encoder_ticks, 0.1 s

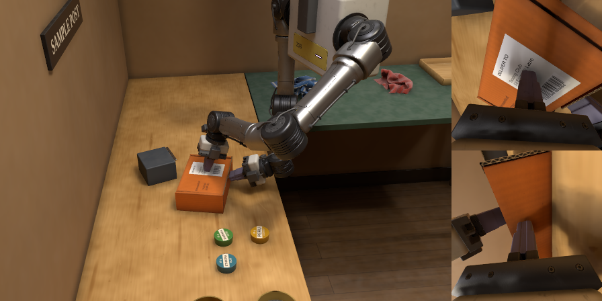R joints 4 -8 -59 77 -71 -89 4, 388 38 52, 80 -49 -34, -29 18 -94, 0. L joints 60 17 -98 95 -139 72 -15, 467 -6 86, 30 -7 -95, -92 23 -31, 0. Torso joints 471. Base. Camera 936 1308 985, -33 -79 -51, -92 39 -2
2094,1954,1381,2926,1244,1036,2089,0,2727,2243,930,3133,464,2864,1876,0,471,0,0,2048

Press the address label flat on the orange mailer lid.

2095,1955,1382,2927,1243,1036,2088,0,2718,2261,919,3168,455,2879,1890,0,471,0,0,2048
